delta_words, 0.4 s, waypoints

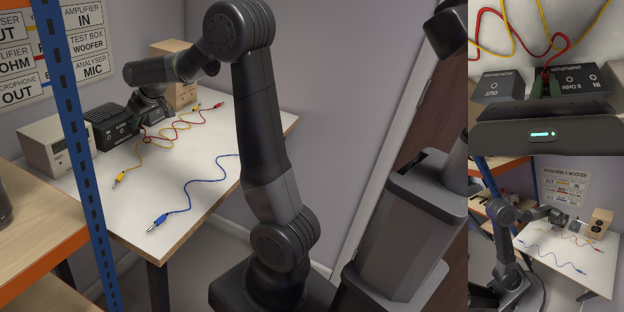R -271 520 912, -42 88 24, -51 -1 -86, 13. Camera 573, 4 56 83, 100 -7 0

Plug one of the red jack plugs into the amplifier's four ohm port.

R right 1 down 1 near 1 tipaway 0 open 22
